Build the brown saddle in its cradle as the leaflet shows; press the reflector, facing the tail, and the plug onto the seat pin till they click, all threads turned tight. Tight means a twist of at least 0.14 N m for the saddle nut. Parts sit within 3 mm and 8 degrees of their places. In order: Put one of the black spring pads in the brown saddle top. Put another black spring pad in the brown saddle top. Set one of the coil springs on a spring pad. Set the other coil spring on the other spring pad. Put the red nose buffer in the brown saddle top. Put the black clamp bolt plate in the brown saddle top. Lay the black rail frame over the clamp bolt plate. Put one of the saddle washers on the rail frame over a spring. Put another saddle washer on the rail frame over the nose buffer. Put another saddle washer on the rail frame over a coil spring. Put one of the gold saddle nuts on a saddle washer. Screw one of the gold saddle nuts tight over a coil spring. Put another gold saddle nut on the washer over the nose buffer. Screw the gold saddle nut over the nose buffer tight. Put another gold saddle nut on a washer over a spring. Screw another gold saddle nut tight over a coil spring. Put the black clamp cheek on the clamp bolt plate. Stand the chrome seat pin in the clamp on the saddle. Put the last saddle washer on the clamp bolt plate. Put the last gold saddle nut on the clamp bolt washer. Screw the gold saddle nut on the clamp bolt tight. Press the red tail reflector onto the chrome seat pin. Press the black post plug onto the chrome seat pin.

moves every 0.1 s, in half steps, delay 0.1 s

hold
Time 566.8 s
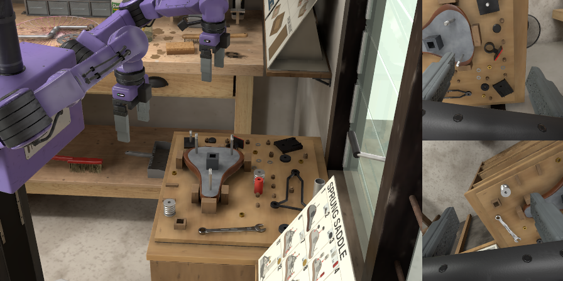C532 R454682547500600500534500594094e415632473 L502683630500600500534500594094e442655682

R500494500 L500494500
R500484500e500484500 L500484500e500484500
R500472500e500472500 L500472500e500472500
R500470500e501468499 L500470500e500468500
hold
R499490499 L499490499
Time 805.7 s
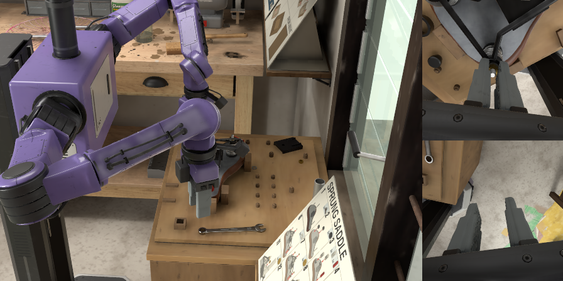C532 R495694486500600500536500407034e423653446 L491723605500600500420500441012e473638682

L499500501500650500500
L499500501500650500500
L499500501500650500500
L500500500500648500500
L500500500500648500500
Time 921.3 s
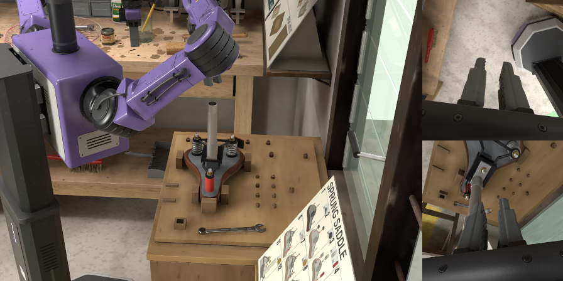C532 R502675596515597480580500560019e501619523 L435694709500600500516500401021e352650706

B500500481
B500500465
L503498497 B500500450
R503502494 L504498496 B500500439
B500500431
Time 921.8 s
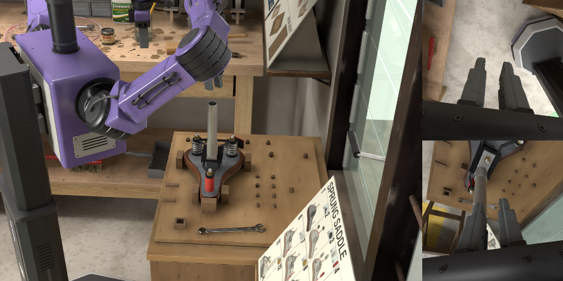C532 R503675587513597479585500553019e496619515 L446694706500600500507500400021e363650710

L503500497 B500500427
B500500426
B500500429
B500500436
L499500501 B500500447
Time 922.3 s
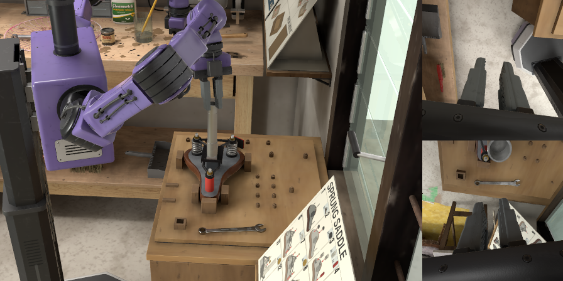C532 R502675560507597476595500530019e476619492 L478694689500600500481500402021e399650714

R499498501 B500500461
B500500476
R498498504 L497500503
L497500503
R500500503 L497500503
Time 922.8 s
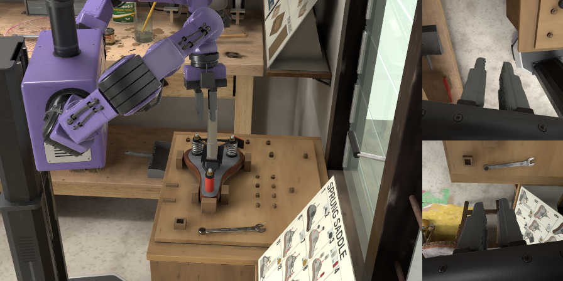C532 R498675547504597476598500517019e464619483 L491694678500600500469500405021e416650713

hold
hold
hold
R502506487503510500500 L507506490499510499503
R505510476504520502500 L513514482499522496506
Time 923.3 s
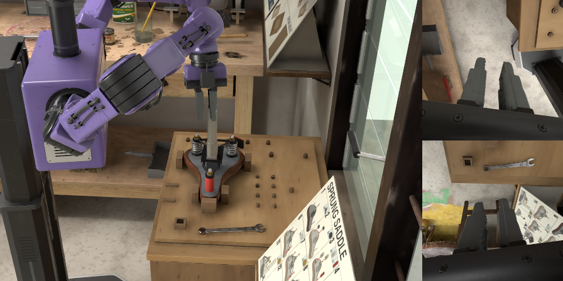C532 R498675547504597476598500518019e464619483 L490694678500600500469500405021e415650714

R509518461507532502500 L521522469497534494500
R513522449508540500500 L526526461497542491503
R515526444508544500500 L529528455495548491500
R516526441510546499500 L529530455495550491504
R516526441510548499500 L529530455495552491500
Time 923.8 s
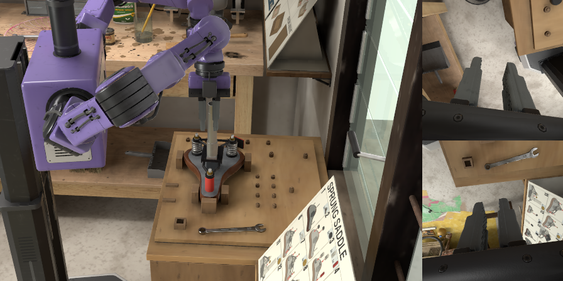C532 R500678540499598480600500498019e463624476 L494698673503600498450500413030e418648713

R516526441509548497500 L529532455492552491503
R516526441509548497500 L531532454492552491500
R517528442509548497500 L531532454490552493503
R517528442509548497500 L531530454490552493500
R517526442509548495500 L528530454490550493504
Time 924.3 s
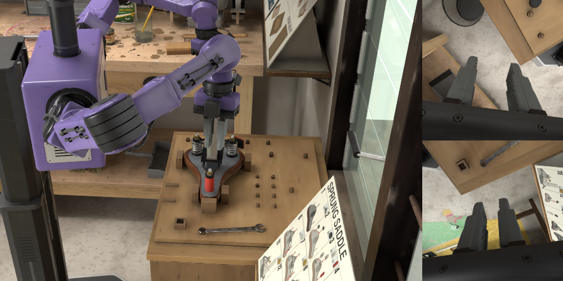C532 R503684529495599487594500466019e459632467 L500704664506599492423500436040e424646711

R518526441509548495500 L528530454490550493500
R518526441507548493500 L528532454492550494503
R518526441507546493500 L528530454490552496500
R518526441507546493500 L528532454490552496504
R518526441506546494500 L528532454489552497500
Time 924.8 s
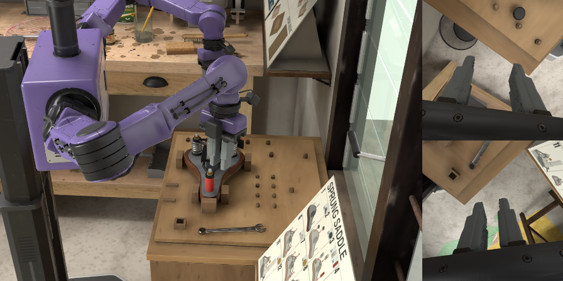C532 R507689517496600495578500438019e453641459 L505710655506599484406500466047e432645708

R518526444506546494500 L528530454489552497503
R517522451504542493500 L527530455490550498500
R514518459503534494500 L525530454489550500504
R509512472502522496500 L525530454489550500500
L525532454489552500503
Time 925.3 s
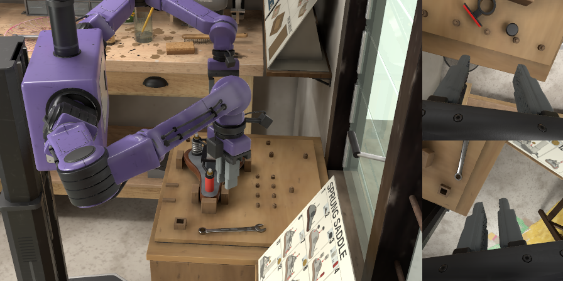C532 R510693507499600500557500418019e447651454 L511716646500597476400500500058e442645704

L527530455489552500500
L525532457490552501504
L525530457489550503500
L524530455490550504503
L522530457490550504500
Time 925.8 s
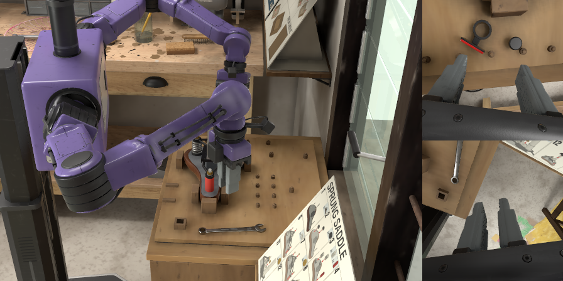C532 R511694505500600500553500415019e446652453 L516723638489595471406500534065e453647697

L521530458490548504500
L519526462493544504500
L516522471494536503500
L512514480496524501500
L504508490497512500503
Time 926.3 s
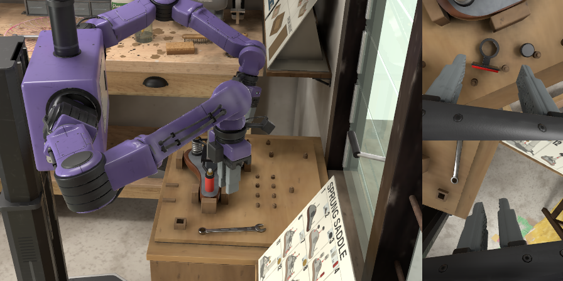C532 R511694505500600500553500415019e446652453 L520728630477593471421500562068e464651687

hold
hold
L500500500500500500500
hold
hold
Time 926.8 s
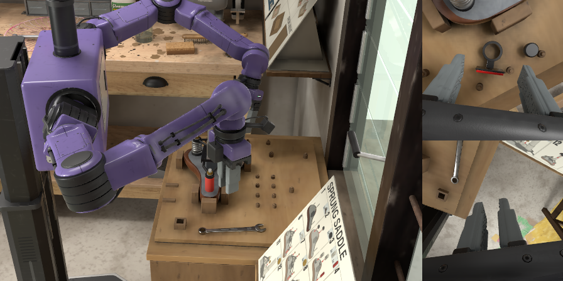C532 R511694505500600500553500415019e446652453 L520729629475593472425500566071e466652686

hold
L500522500500498500491
L499542501500496500489
L499556501
L500554503
L501546501500498500500
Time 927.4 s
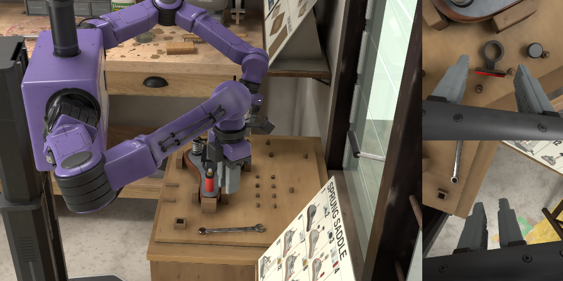C532 R511694505500600500553500415019e446652453 L520734629476593471424500565060e466654685

L500536500
L500524500
hold
hold
L500502500500500500477
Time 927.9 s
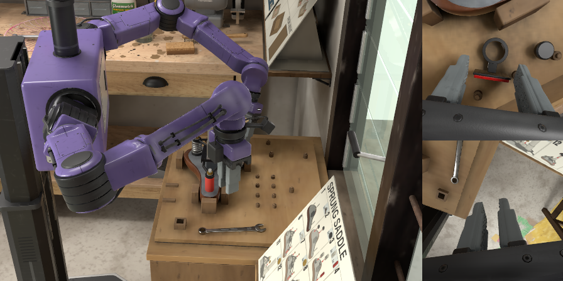C532 R511694505500600500553500415019e446652453 L521741629476593471423500564060e467657685

hold
hold
hold
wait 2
L500478500
L500454500
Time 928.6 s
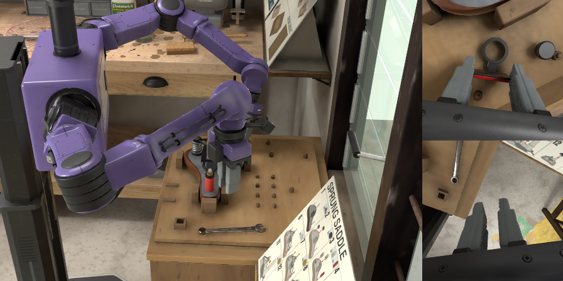C532 R511694505500600500553500415019e446652453 L521741629476593471423500564047e467658685

L499422499
L496400496500496500500
L489384483501490501500
L482376467501482501500
L474376450501476501500
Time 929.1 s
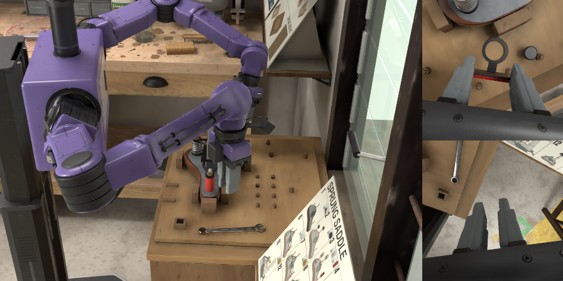C532 R511694505500600500553500415019e446652453 L520725628477593471421500562047e465651686

L469378438500470500500
L465382431500466500500
L463384430499464501500
L463384430499464501500
L463384430499464501500
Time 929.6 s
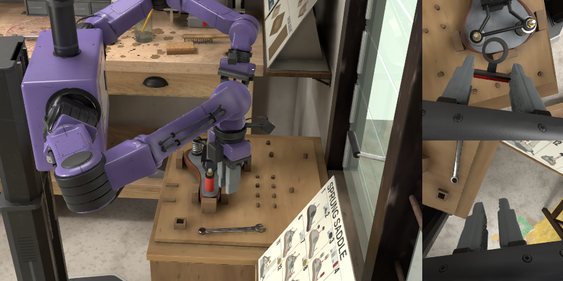C532 R511694505500600500553500415019e446652453 L514701616484593467410500544047e460641688

L462384428499464501500
L462384428500464500500e479444481
L462384428500464500500e479442475
L465388431500464500500e481442471
L470402440499468501500e482450473
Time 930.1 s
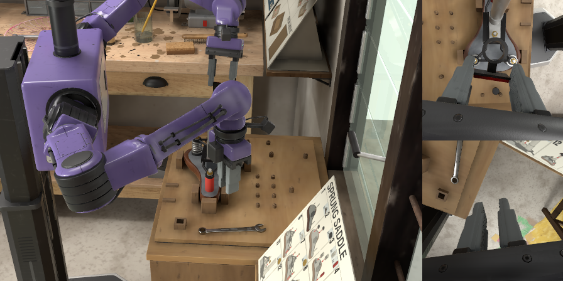C532 R511694505500600500553500415019e446652453 L507679602492593464402500521047e456630685

L476420451499474501500
L484450468
L490472484
hold
hold
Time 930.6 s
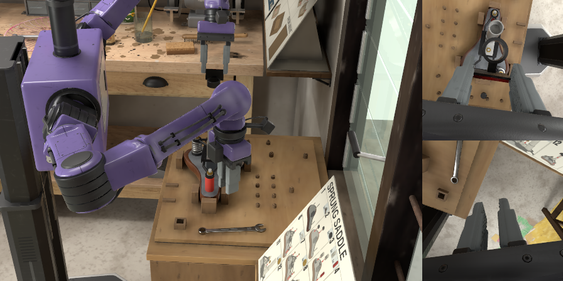C532 R511694505500600500553500415019e446652453 L503666594497593463400499507047e453623681

hold
hold
L500510492493500498500
L499518482486500500500
L498526474480500500500
L498526472479500501500
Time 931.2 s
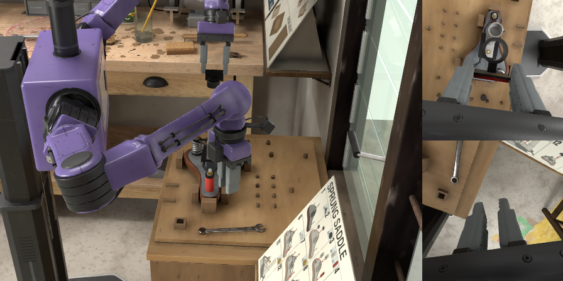C532 R511694505500600500553500415019e446652453 L503667593497592460400500507047e454624681

L498528472477500502500
L498528472477498502500
L498528474480498500500
L498526480484498501500
L499522487
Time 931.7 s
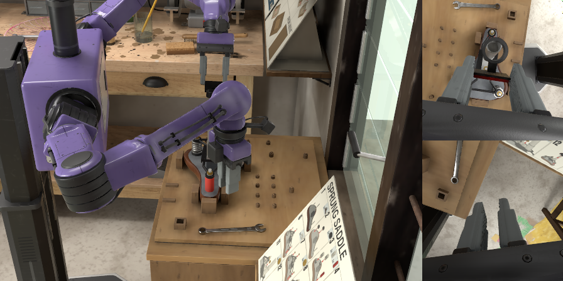C532 R511694505500600500553500415019e446652453 L503672588496585448400500506047e456630685

L500520494494500500500
L499516496
L499510496
L499506496
L499502496503500500500
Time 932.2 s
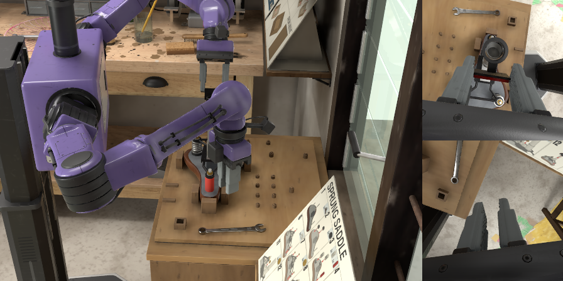C532 R511694505500600500553500415019e446652453 L502676586497583444400500506047e457633686

L499500496507500499500
L500498497510500499500
L500498497513500499500
L500498497513500499500
L500498497514500500500
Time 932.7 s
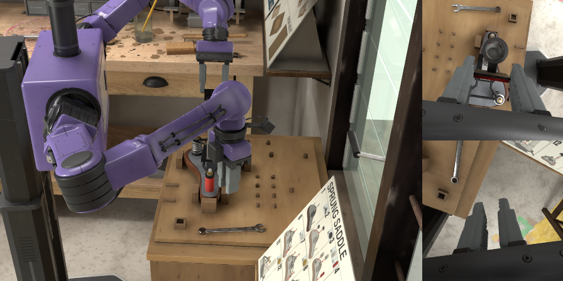C532 R511694505500600500553500415019e446652453 L502676585497585448400500506047e457631684

L500498497513500499500
L500498497513500499500
L500500497513500499500
L500500497511500500500
L499502499510500499500
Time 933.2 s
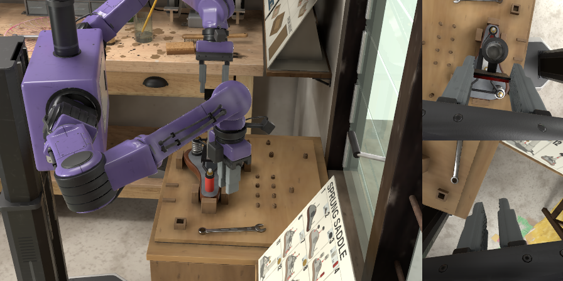C532 R511694505500600500553500415019e446652453 L502676585497590456400500506047e458627679

L500504500510500499500
L500504500510500499500
hold
L500502500
hold
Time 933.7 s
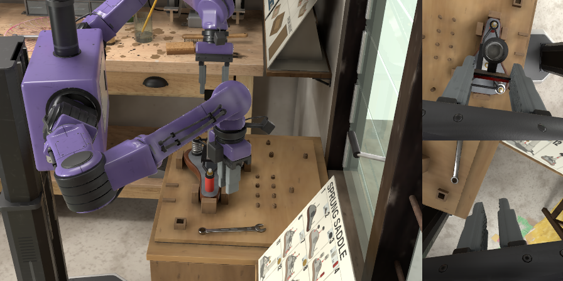C532 R511694505500600500553500415019e446652453 L502677585498592462400500506047e458625676

hold
L500526500
L500552500
L500580500
L499592501
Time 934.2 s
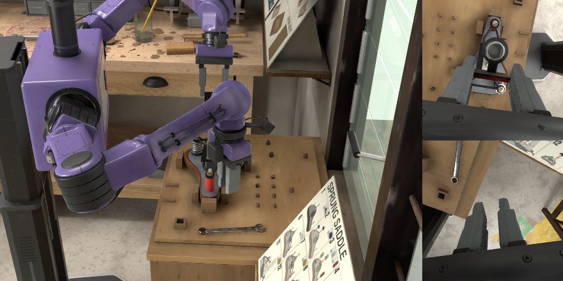C532 R511694505500600500553500415019e446652453 L502680585498593463400500506047e459626676

L499596501
L499596501
L500578500
L500560500
L500540500
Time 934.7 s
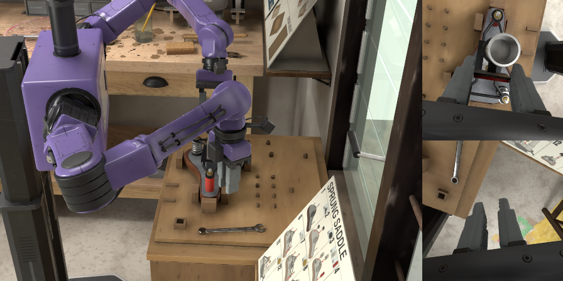C532 R511694505500600500553500415019e446652453 L502698585498593463400500506047e463632677

L499530501e503504497
L499524501
L500520500
L500520500
L500526500
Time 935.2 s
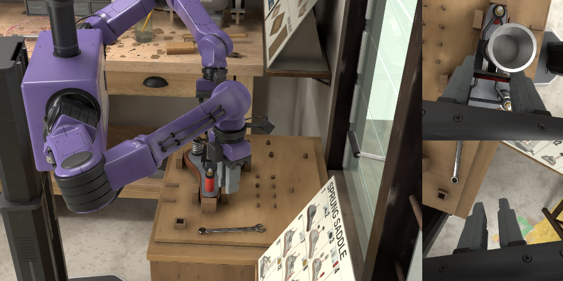C532 R511694505500600500553500415019e446652453 L502703585498592462400500506047e464634677

hold
hold
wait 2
L500516500501500501500
L500510500
L500502500
